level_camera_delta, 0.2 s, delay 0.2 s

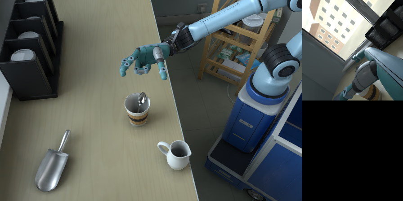R -18 675 631, -13 1 -99, -99 -8 13, 114, tips 18 -12 147, 28 123 149, 7 124 149, -12 48 79, -25 46 71. Camera 873, 1 79 61, 100 -1 0

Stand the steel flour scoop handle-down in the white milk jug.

R495499492506502500489t500509501i500494500m500492500r500500500l500500500
